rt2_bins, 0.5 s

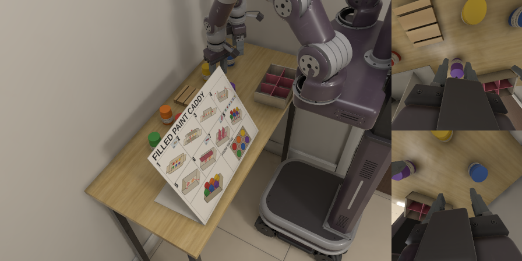R 466 -114 131, -1 -1 -100, 66 -75 0, 62. L 470 41 113, 0 -1 -100, -39 -92 1, 40. Base. Camera -81 922 969, 41 -51 -75, -84 -53 -10

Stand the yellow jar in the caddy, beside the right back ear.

0 186 187 123 127 129 151 86 172 208 131 128 128 73 129 128 128 128
